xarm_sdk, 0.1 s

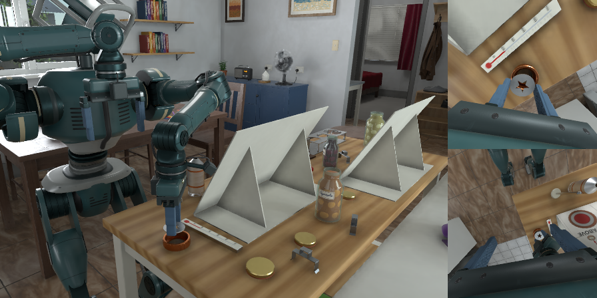R 381 -62 254, 1 1 -100, 0 100 1, 110. L 520 -3 51, 1 -1 -100, 74 -67 1, 49. Base. Camera 1125 -355 457, -73 61 -31, 64 77 1
right.set_servo_cartesian([380.8, -62.2, 254.2, 179.7, 0.5, 179.9])
right.set_gripper_position(850)
left.set_servo_cartesian([520.0, -3.1, 50.7, 179.3, 0.1, 47.9])
left.set_gripper_position(379)
base.move(0.0, 0.0, 0.0)

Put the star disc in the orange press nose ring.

left.set_servo_cartesian([525.7, -0.9, 42.7, 179.4, 0.1, 47.9])
left.set_gripper_position(360)
base.move(-0.2, -0.1, 0.0)
